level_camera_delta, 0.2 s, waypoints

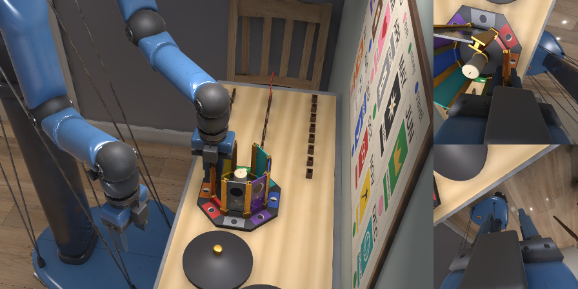R -186 874 638, 0 100 0, -50 0 -86, 54. L -11 892 839, 0 100 0, -98 0 19, 18. Base. Camera 989, 0 69 72, 100 0 0

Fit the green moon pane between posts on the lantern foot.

R500500500 L500445504 B500500500
